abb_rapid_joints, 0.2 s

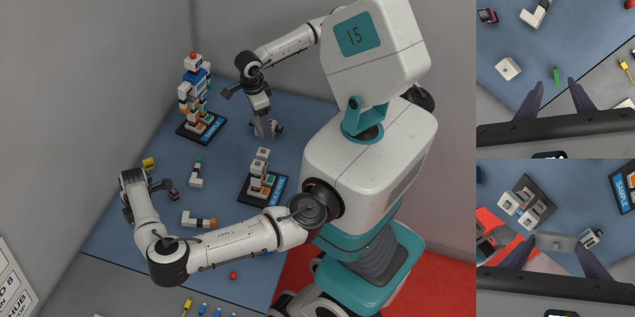R joints 108 17 -106 91 -70 92 9, 434 -93 198, -11 -18 -98, 86 -51 0, 89. L joints 99 67 -111 97 -88 76 -72, 452 394 95, 0 0 -100, -98 20 0, 55. Torso joints 335. Base. Camera -293 857 1389, 43 -50 -75, -75 -66 1
T_ROB_R: MoveAbsJ [108.4,17.5,-106.3,90.7,-70.3,91.8,9.4], vmax, fine, tool0;
T_ROB_R: g_MoveTo 89.3;
T_ROB_L: MoveAbsJ [98.9,67.1,-111.4,97.0,-87.9,76.5,-72.5], vmax, fine, tool0;
T_ROB_L: g_MoveTo 55.2;
Set_torso [334.5];
Set_base [0.0,0.0,0.0];

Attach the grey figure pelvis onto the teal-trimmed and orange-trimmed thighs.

T_ROB_R: MoveAbsJ [108.7,15.5,-105.8,91.1,-67.5,91.0,21.0], vmax, fine, tool0;
T_ROB_R: g_MoveTo 79.6;
Set_base [0.1,0.1,0.0];
